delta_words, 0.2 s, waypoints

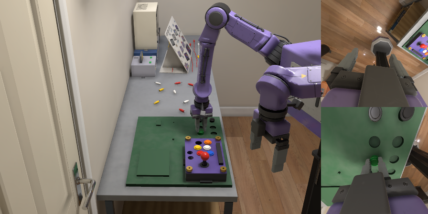R 168 940 1458, 0 100 0, 99 0 14, 23. L 266 592 780, 0 100 0, -32 0 95, 94. Base. Camera 982, -1 49 87, 100 2 0

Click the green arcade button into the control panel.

R left 1 up 24 near 6 close 23 L right 0 B500500500
